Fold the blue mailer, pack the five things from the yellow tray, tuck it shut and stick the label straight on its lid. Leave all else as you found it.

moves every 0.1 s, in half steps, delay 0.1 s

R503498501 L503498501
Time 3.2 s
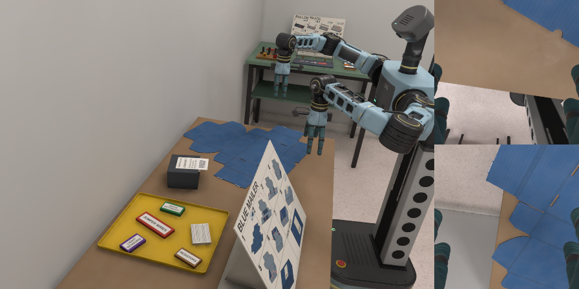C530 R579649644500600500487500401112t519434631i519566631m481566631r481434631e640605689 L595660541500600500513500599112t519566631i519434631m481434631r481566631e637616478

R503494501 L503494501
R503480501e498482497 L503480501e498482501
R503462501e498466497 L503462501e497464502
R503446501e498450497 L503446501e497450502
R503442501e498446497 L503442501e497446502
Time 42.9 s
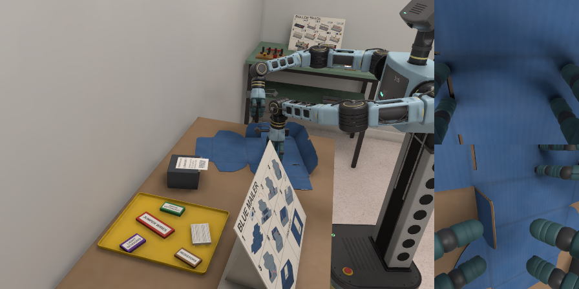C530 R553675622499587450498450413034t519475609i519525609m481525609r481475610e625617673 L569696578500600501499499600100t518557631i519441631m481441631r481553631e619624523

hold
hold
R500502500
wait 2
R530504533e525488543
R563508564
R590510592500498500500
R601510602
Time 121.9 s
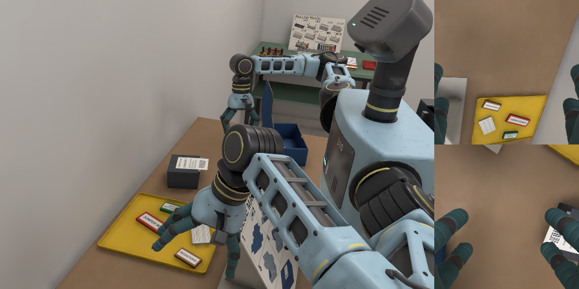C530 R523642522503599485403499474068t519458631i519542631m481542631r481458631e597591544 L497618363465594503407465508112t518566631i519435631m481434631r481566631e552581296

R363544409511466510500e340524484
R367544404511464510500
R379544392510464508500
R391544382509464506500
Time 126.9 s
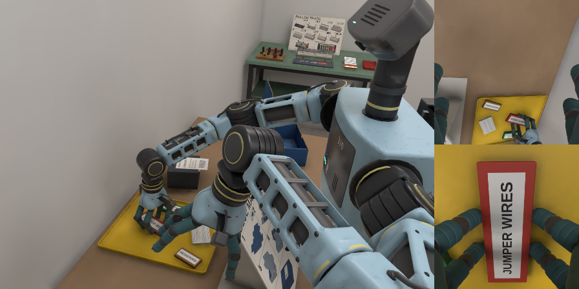C530 R460695466500600500438500422042t519472631i519529631m481529631r481471631e526617498 L497618363465594503407465508112t518566631i519435631m481434631r481566631e552581296

R504500502t500515496i500476493m500476493r500524493
R504480502r500523493
R504452502e497474518
R503414501e497456528
R503392501
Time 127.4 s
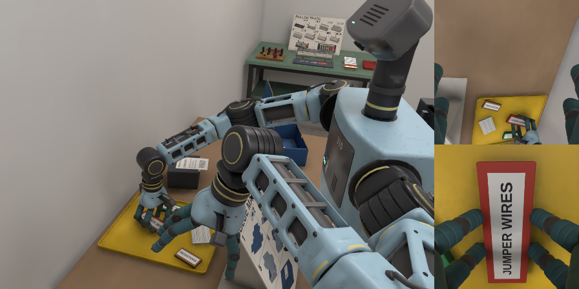C530 R460693467500600500438500422039t519473630i519528630m481528630r481473631e526616499 L497618363465594503407465508112t518566631i519435631m481434631r481566631e553581296

R503410501
hold
hold
R501492502
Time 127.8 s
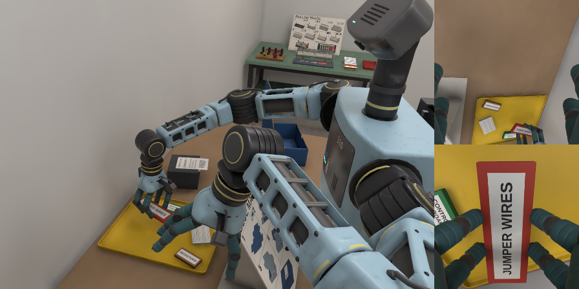C530 R460680467500600500438500422039t519473630i519528630m481528630r481473631e526609504 L497618363465594503407465508112t518566631i519435631m481434631r481566631e553581296

hold
hold
hold
hold
R504498502
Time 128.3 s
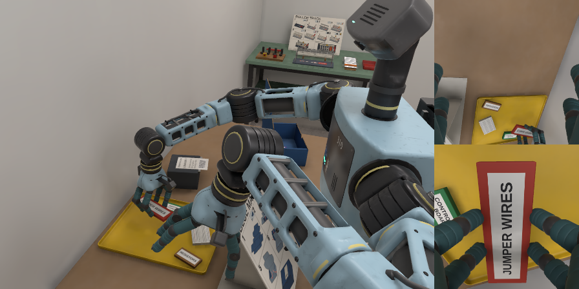C530 R460678467500600500438500422039t519473630i519528630m481528630r481473631e526609504 L497618363465594503407465508112t518566631i519435631m481434631r481566631e553581296

hold
hold
hold
R523472540498510501500
R542444580496520500500
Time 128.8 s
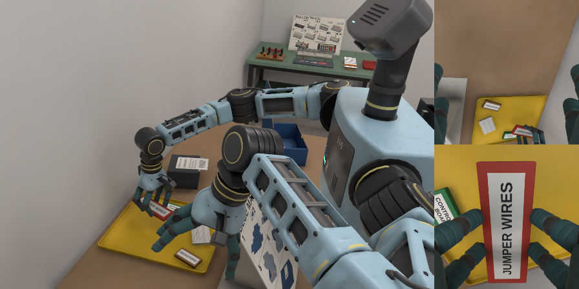C530 R460678467500600500438500422039t519473630i519528630m481528630r481473631e526609504 L497618363465594503407465508112t518566631i519435631m481434631r481566631e553581296

R559422614494528499500
R568414628492532498500
R572412630493532497500e584460605
R573412629493532497500e589458595
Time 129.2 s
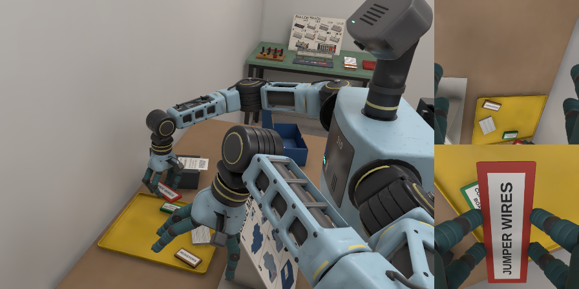C530 R467669481499600498428498430039t519473630i519528630m481528630r481473631e535605519 L497618363465594503407465508112t518566631i519435631m481434631r481566631e553581296

R583416622492534495500
R598420615492534495500
R616432604491534494500
R630440592491534494500
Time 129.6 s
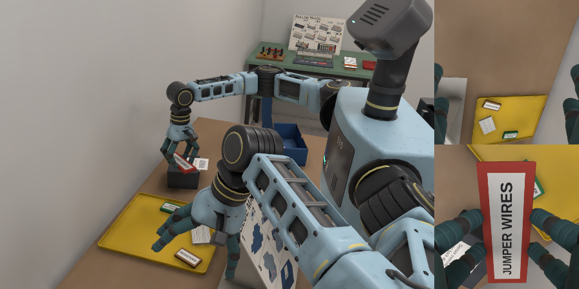C530 R480655501499600494417496445039t519473630i519528630m481528630r481473631e551599534 L497618363465594503407465508112t518566631i519435631m481434631r481566631e553581296

R643450582491534494500
R647456574490532492500
R651458569490532492500
R653460568490532492500
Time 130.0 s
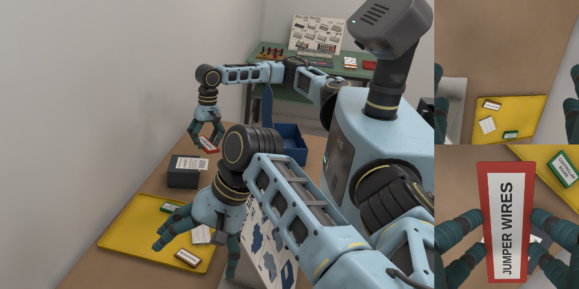C530 R501647515499599489408495461039t519473630i519528630m481528630r481473631e574595544 L497618363465594503407465508112t518566631i519435631m481434631r481566631e553581296

R653460568490532492500
R655460567490532492500e660478476
R654460565490532492500
R654462565490532492500
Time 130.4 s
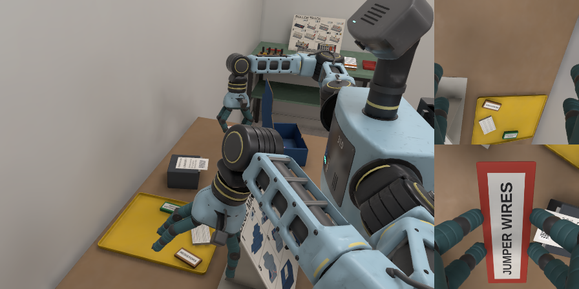C530 R525641526500599484403496478039t519473630i519528630m481528630r481473631e601590544 L497618363465594503407465508112t518566631i519435631m481434631r481566631e552581296

R654466563490528492500
R656472562488524493500e629496427
R659480559490516495500e617504420
R659488559491510497500
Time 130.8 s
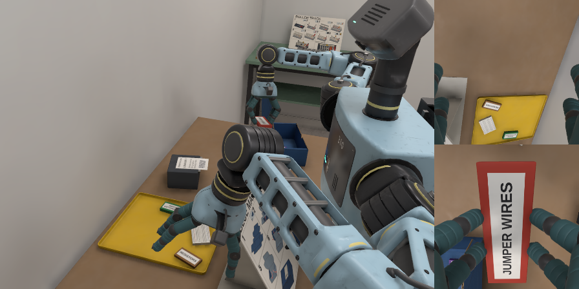C530 R549635536500598479400498494039t519473630i519528630m481528630r481473631e624588534 L497618363465594503407465508112t518566631i519435631m481434631r481566631e552581296

R651504569
R638522585501502497500
R610542605508500497500
R582560621515500497500
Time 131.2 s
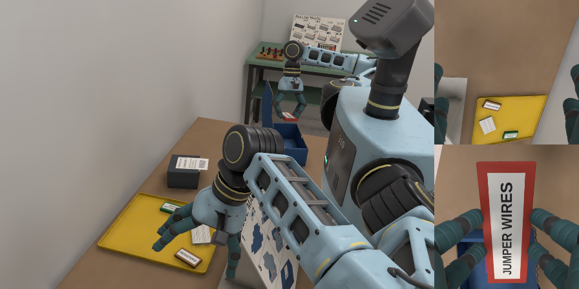C530 R572635547499597475400499499039t519473630i519528630m481528630r481473631e638589522 L497618363465594503407465508112t518566631i519435631m481434631r481566631e552580296

R557572632519500497500e486510516
R538584637524500497500e473518532
R520594635528500499500
R506606624531500499500
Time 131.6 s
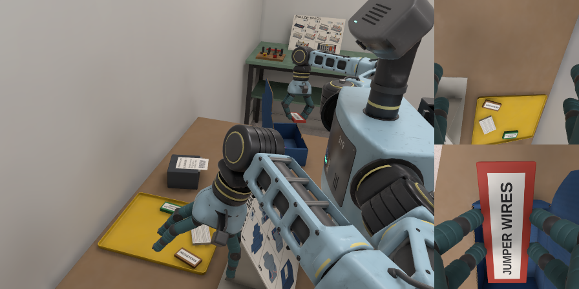C530 R582644564499598481400499499039t519473630i519528630m481528630r481473631e638590523 L497618363465594503407465508112t518566631i519435631m481434631r481566631e552581296

R494620606528500499500
R486630582525498498500
R484634553
R487632528e465536523
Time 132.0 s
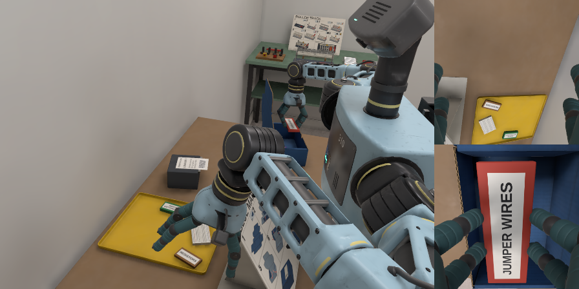C530 R583664585500600495400500499039t519473630i519528630m481528630r481473631e630594530 L497618363465594503407465508112t518566631i519435631m481434631r481566631e552580296

R492620510507500500500
R497606502
R499586498
R501566497t500510497i500483495m500483495r500517495
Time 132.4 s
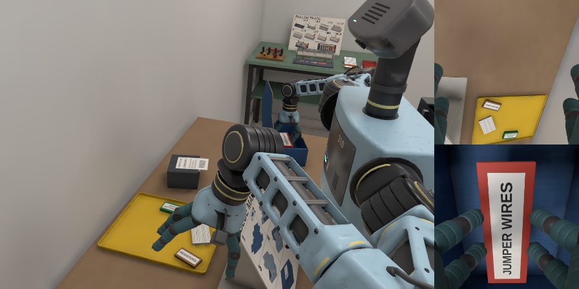C530 R581684589500600498400500499039t519473630i519528630m481528630r481473631e624599534 L497618363465594503407465508112t518566631i519435631m481434631r481566631e552580296

R502542499503500501500t500503499i500494499m500494499r500506499
Rt500499500i500501500m500501500r500499500
Rt500497500i500503500m500503500r500497500
Rt500495500i500505500m500505500r500495500
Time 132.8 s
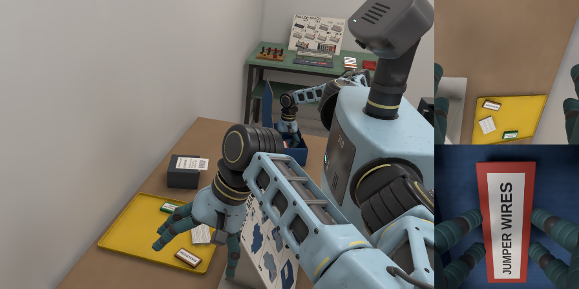C530 R581693589500600499400500499040t519472630i519528631m481528631r481472631e621602535 L497618363465594503407465508112t518566631i519435631m481434631r481566631e552580296

Rt500492500i500507500m500507500r500492500
Rt500494500r500494500
hold
hold
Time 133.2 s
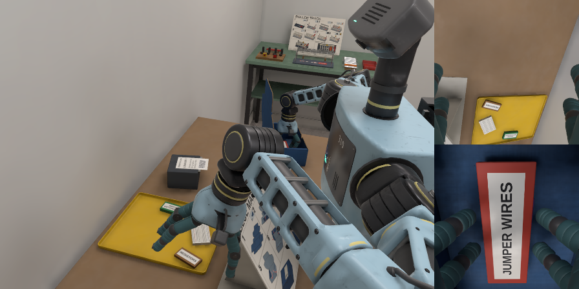C530 R581693589500600500400500499054t519464630i519535631m481535631r481465631e621602535 L497618363465594503407465508112t518566631i519435631m481434631r481566631e552580296

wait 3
R500498496
hold
R500500496
hold
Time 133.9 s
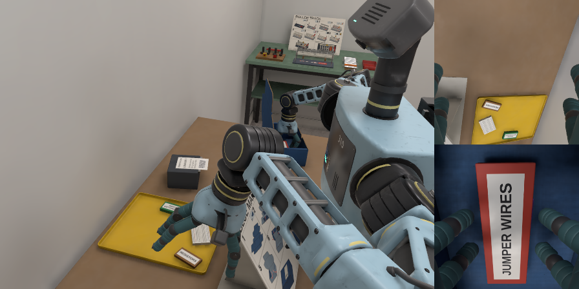C530 R581693589500600500400500499057t519463630i519536631m481536631r481464631e622602535 L497618363465594503407465508112t518566631i519435631m481434631r481566631e552580296

hold
hold
R502478499
R502454499
R503410498
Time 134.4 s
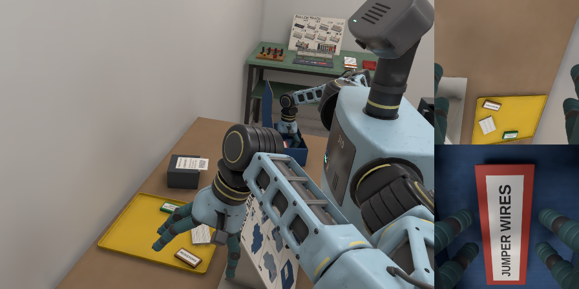C530 R581693589500600500400500499057t519463630i519536631m481536631r481464631e622601535 L497618363465594503407465508112t518566631i519435631m481434631r481566631e552580296

R505374497e540470477
R511348488497500499500e545468471
R519342474493500500500
R522348445486500500500
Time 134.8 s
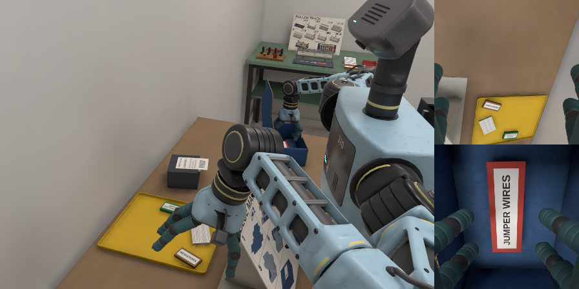C530 R581676588500600500400500499057t519463630i519536631m481536631r481464631e627597532 L497618363465594503407465508112t518566631i519435631m481434631r481566631e552580296

R520362416478500500500
R508378390474500500500
R497390373473498498500
R484402363473498498500e531482466
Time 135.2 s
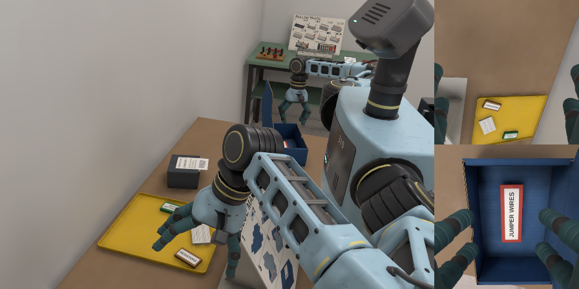C530 R584653577499600492400499499057t519463630i519536631m481536631r481464631e635592525 L497618363465594503407465508112t518566631i519435631m481434631r481566631e552580296

R471412359473498498500e523492473
R449426364477500498500
R423440373483500499500t500494500i500506500m500506500r500494500
R393460393t500491500i500510500m500510500r500490500
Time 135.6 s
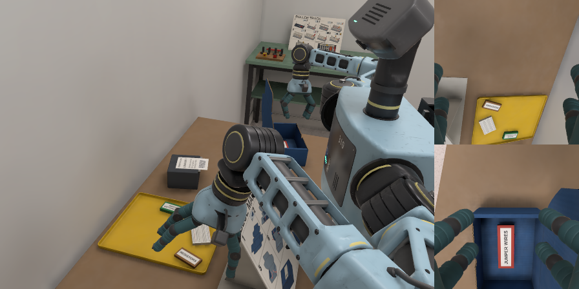C530 R580639556500598480400500499057t519463630i519536631m481536631r481464631e640589520 L497618363465594503407465508112t518566631i519435631m481434631r481566631e552580296

R370478408496500500500
R354498418501498502500
R352512417506498501500e400500578
R357526411508496502500e393504574
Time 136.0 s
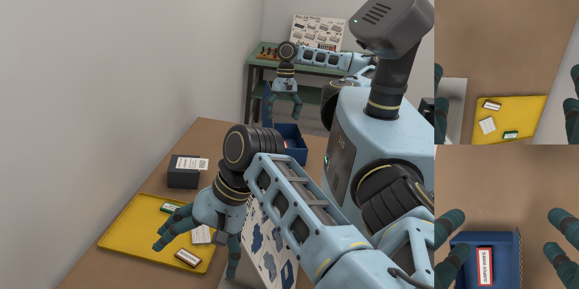C530 R564634542501597477400501499073t519455630i519545631m481545631r481455631e632587528 L497618363465594503407465508112t518566631i519435631m481434631r481566631e552580296

R365536404509496503500e384512567
R370546398510496505500
R373550394510496505500
R374552393512494504500
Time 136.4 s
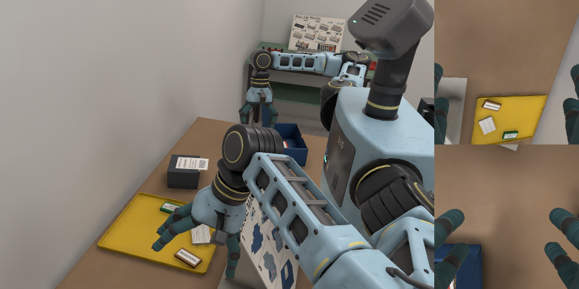C530 R539639527502599483400501497076t519455630i519546631m481546631r481454631e614588540 L497618363465594503407465508112t518566631i519435631m481434631r481566631e552580296

R376550392512494504500
R383550385512494504500
R394550376510494505500
R411550362509494503500
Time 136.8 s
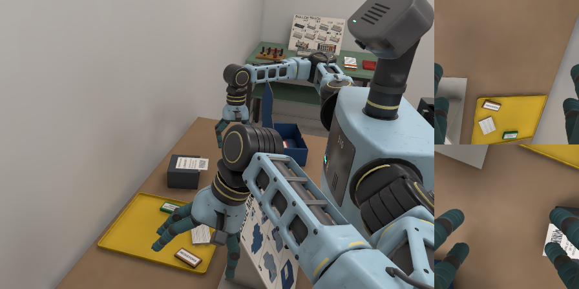C530 R519648510502599490400501494076t519454630i519546631m481546631r481454631e589592545 L497618363465594503407465508112t518566631i519435631m481434631r481566631e552580296

R430548350508494505500
R449544343508494505500e353538449
R462542337e358532434
R468542335507496503500e365536423
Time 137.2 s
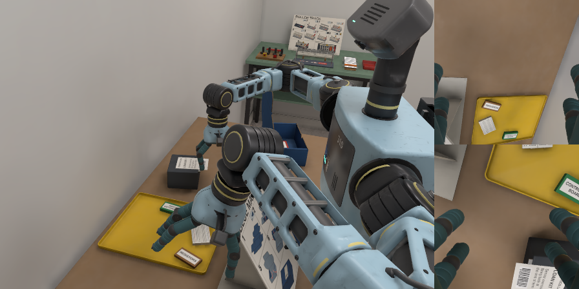C530 R506656489501600495400501490076t519454630i519546631m481546631r481454631e563599541 L497618363465594503407465508112t518566631i519435631m481434631r481566631e552580296

R472540335506494501500e368534406
R474540334506494501500
R477538341504494502500
R485528384502496503500
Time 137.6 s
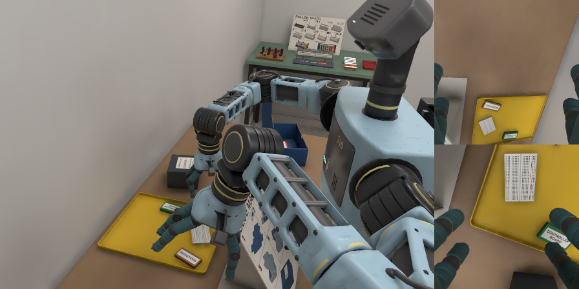C530 R500662463501600499401501488076t519454630i519546631m481546631r481454631e542604527 L497618363465594503407465508112t518566631i519435631m481434631r481566631e552580296

R493516433
hold
hold
hold
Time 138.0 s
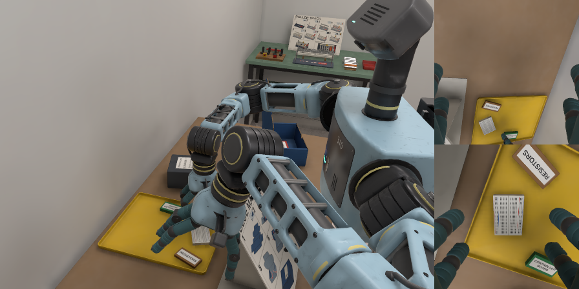C530 R498666448501600501401501486076t519454630i519546631m481546631r481454631e533607516 L497618362465594503407465508112t518566631i519435631m481434631r481566631e553580296

hold
hold
hold
hold
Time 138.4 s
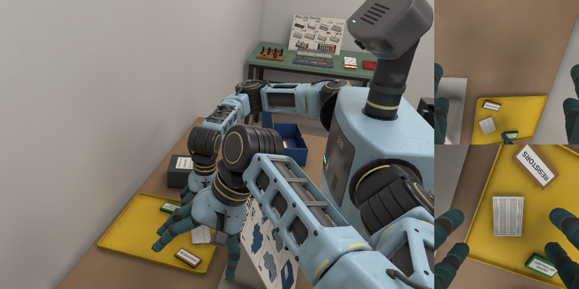C530 R498666448500600500401500486076t519454630i519546631m481546631r481454631e533607516 L497618363465594503407465508112t518566631i519435631m481434631r481566631e553580296

R502500503
hold
hold
hold
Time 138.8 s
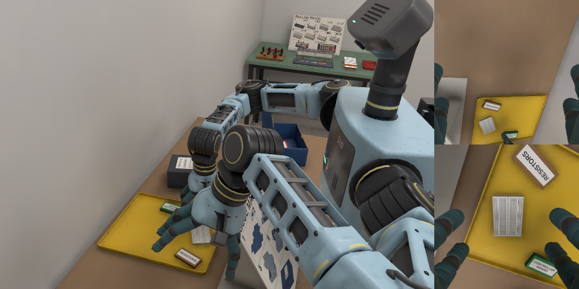C530 R498666448500600500401500486076t519454630i519546631m481546631r481454631e533607516 L497618363465594503407465508112t518566631i519435631m481434631r481566631e553580296

R497534521t500501500i500498500m500498500r500502500
R490568540500502500500
R486598556
R486606559
R491602549e519528511
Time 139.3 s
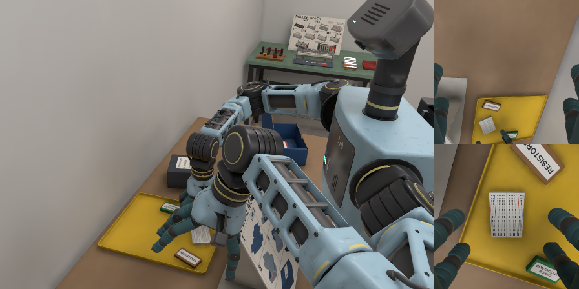C530 R497672452500600500401500487074t519455630i519545631m481545631r481455631e535610518 L497618363465594503407465508112t518566631i519435631m481434631r481566631e553580296

R494592535
R499580520
R501568509
R502546503
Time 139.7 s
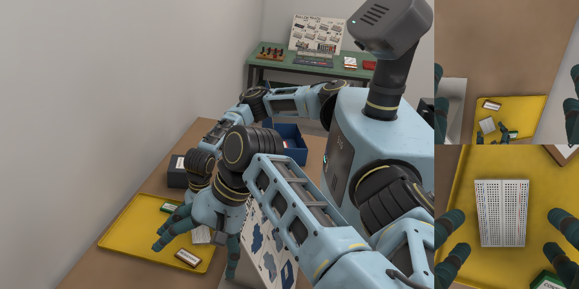C530 R495690459501600500401501487073t519455630i519545631m481544631r481456631e538615519 L497618363465594503407465508112t518566631i519435631m481434631r481566631e553581296

hold
hold
Rt500506500i500494500m500494500r500506500
Rt500506501
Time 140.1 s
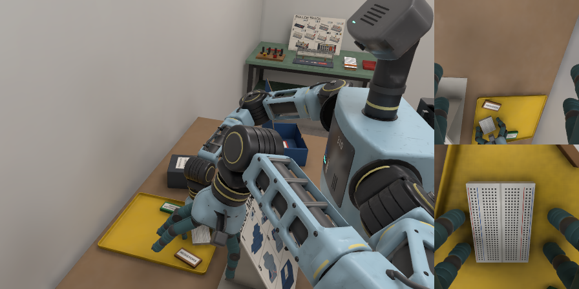C530 R495695459500600500401500487073t519455630i519544631m481544631r481456631e538617518 L497618363465594503407465508112t518566631i519435631m481434631r481566631e552581296

R501502502t500506501
Rt500506500i500494500m500494500r500506500
Rt500505500i500494500m500494500r500505500
Rt500505500r500505500
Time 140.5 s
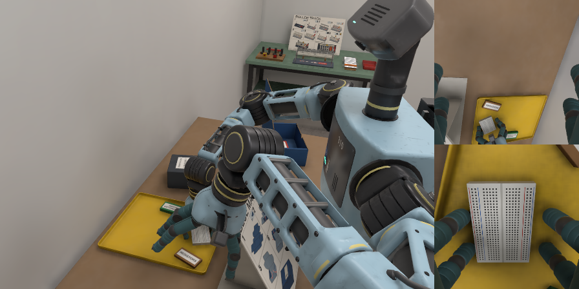C530 R495695459500600500401500487063t519461631i519540631m481540631r481461631e538617518 L497618363465594503407465508112t518566631i519435631m481434631r481566631e552581296

Rt500505500i500495500m500495500r500505500
Rt500505500i500495500m500495500r500505500
Rt500505500i500495500m500495500r500505500
Rt500500501m500499500r500505500
Rt500504500i500494500m500494500r500506500
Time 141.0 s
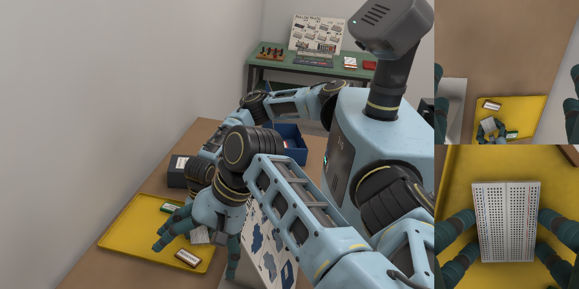C530 R495695459500600500401500487053t519466631i519534631m481535631r481467631e538617518 L497618363465594503407465508112t518566631i519435631m481434631r481566631e552581296

Rt500510498i500485498m500485498r500514497
Rt500516496i500477495m500476495r500523494
Rt500516496i500476494m500476494r500524494
R504500502i500476494m500476494
R504480502t500514497m500475494
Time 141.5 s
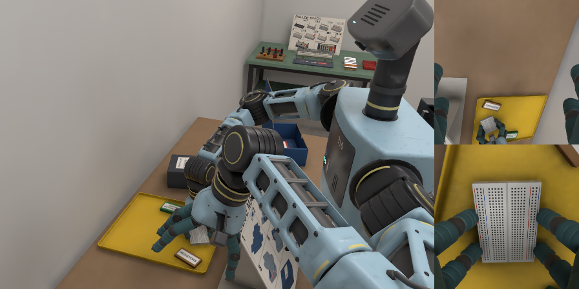C530 R495695459500600500401500487049t519468630i519534631m481534631r481468630e538617518 L497618363465594503407465508112t518566631i519435631m481434631r481566631e552581296

R503452501
R503412501
R502392499
R503412501
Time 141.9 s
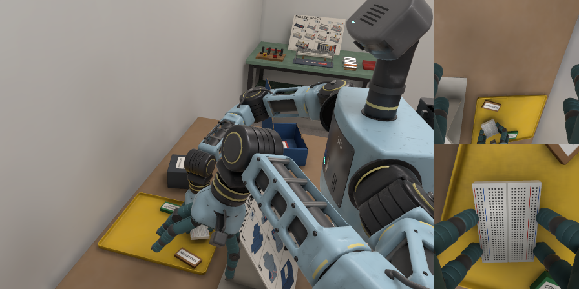C530 R495687460500600500401500487049t519468630i519534631m481534631r481469631e538615520 L497618363465594503407465508112t518566631i519435631m481434631r481566631e552581296

R503446501
hold
hold
hold
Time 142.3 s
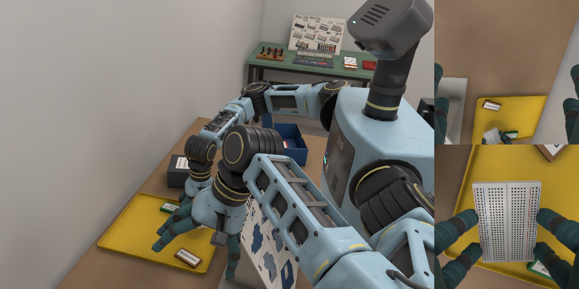C530 R495678460500600500401500487049t519468630i519534631m481534631r481469631e538611521 L497618363465594503407465508112t518566631i519435631m481434631r481566631e552581296

hold
R514472544498502501500e527476535
R527444587496504500500
R539422624494506499500
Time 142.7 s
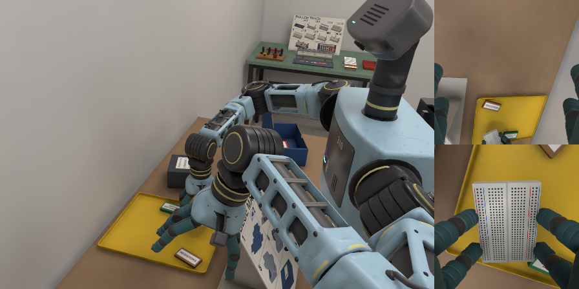C530 R495677462500600500401500487049t519468630i519534631m481534631r481469631e539611522 L497618363465594503407465508112t518566631i519435631m481434631r481566631e553581296

R546414639494506499500
R549412642494504499500
R549414642493504500500
R558416639492504498500
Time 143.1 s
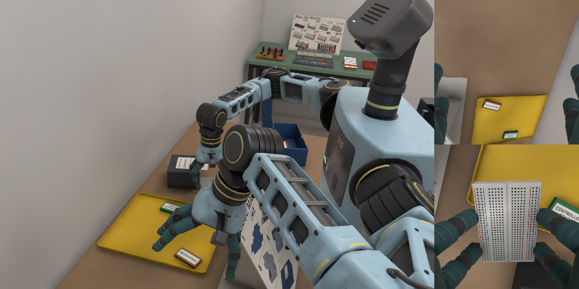C530 R502663484499600496400499490049t519468630i519534631m481534631r481469631e555602537 L497618363465594503407465508112t518566631i519435631m481434631r481566631e553581296

R569418634492506498500
R590424625491506497500
R606432620491506497500
R617438612489504498500
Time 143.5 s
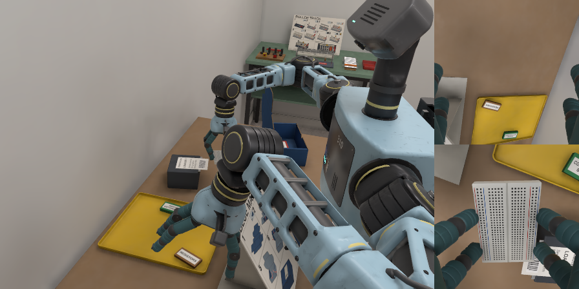C530 R513651505499600491400499493049t519468630i519534631m481534631r481469631e578595545 L497618363465594503407465508112t518566631i519435631m481434631r481566631e553581296

R626442607488504496500e663474481
R628444603486504497500
R630446602486506497500
R632452598486506497500
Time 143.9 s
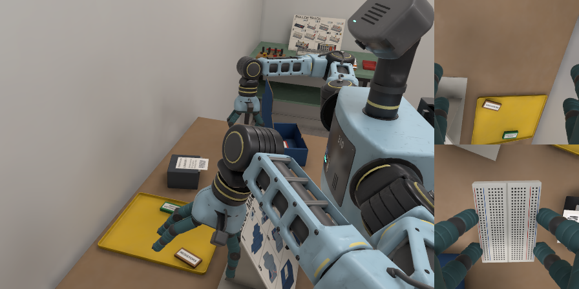C530 R532641522500599484400499496049t519468630i519534631m481534631r481469631e605589543 L497618363465594503407465508112t518566631i519435631m481434631r481566631e552580296

R639456594488504496500
R646464587489504498500
R652474578489502498500e599500425
R654490577e589506424
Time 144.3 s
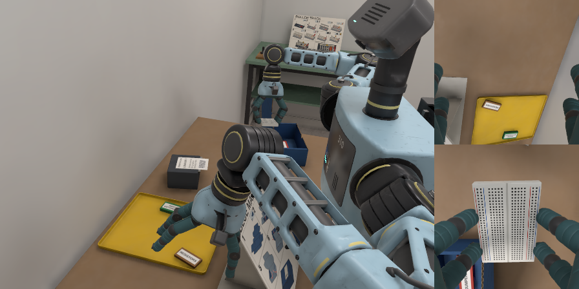C530 R551635535500598478400499498049t519468630i519534631m481534631r481469631e626588533 L497618363465594503407465508112t518566631i519435631m481434631r481566631e552580296

R649508580e573506429
R628530596503500498500e547504451
R601550613511500498500e521504477
R572566630518500498500e498508504
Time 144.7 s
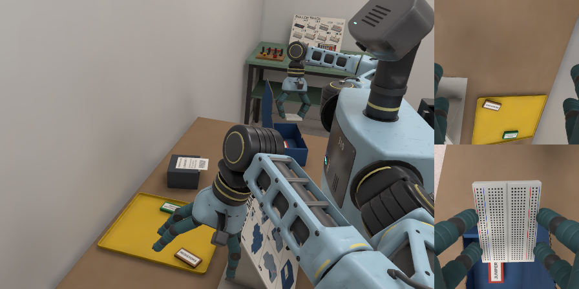C530 R576637551499597476400499499049t519468630i519534631m481534631r481469631e639589522 L497618363465594503407465508112t518566631i519435631m481434631r481566631e552581296

R548578638522500498500e478514526
R530588640527500497500
R515600635528500496500
R502610625529500498500
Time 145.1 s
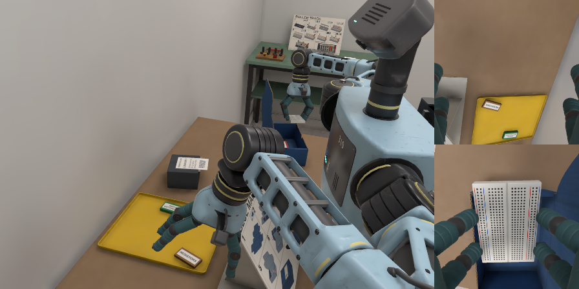C530 R583647570499599484400499499049t519468630i519534631m481534631r481469631e637591524 L497617363465594503407465508112t518566631i519435631m481434631r481566631e552580296

R492620610528500499500
R485630576523498499500
R485634543e459534529
R489626516e466534522
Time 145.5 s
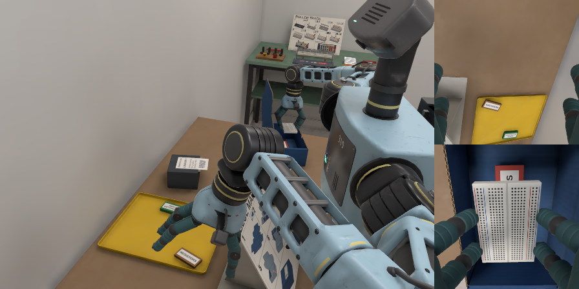C530 R582669589500600497400500499049t519468630i519534631m481534631r481469631e629595531 L497618363465594503407465508112t518566631i519435631m481434631r481566631e552580296

R493610504e472532516
R498590501
R500570500t500510498i500481496m500481496r500517496
R502544499t500503499i500494499m500494499r500506499
